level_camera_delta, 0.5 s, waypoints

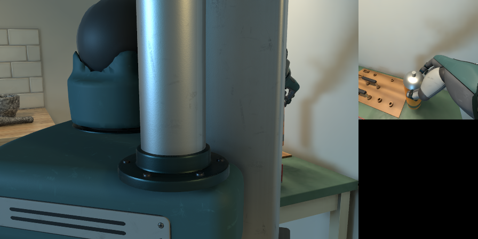R 305 181 1160, -20 81 55, 94 0 34, 34, tips 15 13 124, 14 78 125, 6 45 62. Base. Camera 383, 0 19 98, 100 1 0

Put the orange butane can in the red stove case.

R480440470490480480485t503534492i505467491m500500500 B500500500
